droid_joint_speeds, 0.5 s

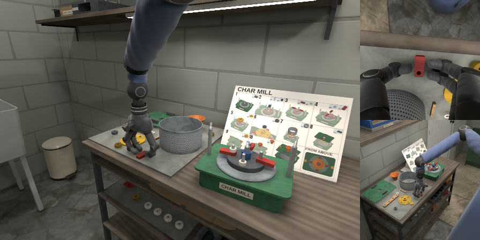R joints 96 30 -117 107 -65 -3 61, 701 -118 19, 1 0 -100, -26 97 0, 31, tips 0 -28 158, 15 26 160, -15 26 160. Torso joints 740. Base. Camera 351 -758 433, 61 71 -35, 76 -65 1

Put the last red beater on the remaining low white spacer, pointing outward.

[0.00, 0.00, 0.00, 0.00, 0.00, 0.00, 0.00, 0.86, 0.000, 0.010, 0.000, 0.000, -0.009, 0.000, 0.000, -0.010, 0.000, 0.000, 0.000, 0.000, 0.000]
